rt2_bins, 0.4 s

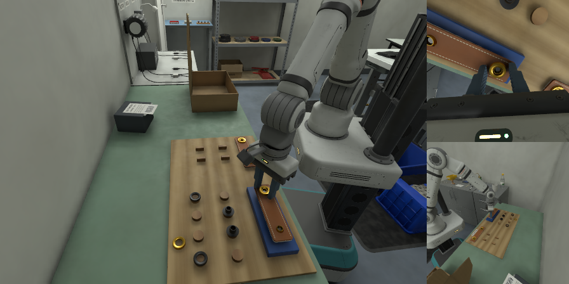R 317 410 61, 0 0 -100, 74 -67 0, 36. Camera 396 825 501, 11 -80 -60, -99 -16 3

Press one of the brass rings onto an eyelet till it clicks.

0 127 128 133 128 128 128 171
